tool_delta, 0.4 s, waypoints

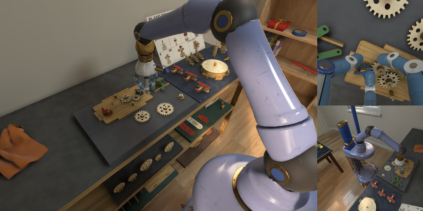R -53 507 621, -1 100 1, -81 0 -59, 26, tips 0 -21 147, 18 11 146, -18 11 146. Base. Camera 606, 0 71 71, 100 0 0

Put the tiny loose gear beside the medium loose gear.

R587357516500500521500t500500500i501499500m500500500 B500500500
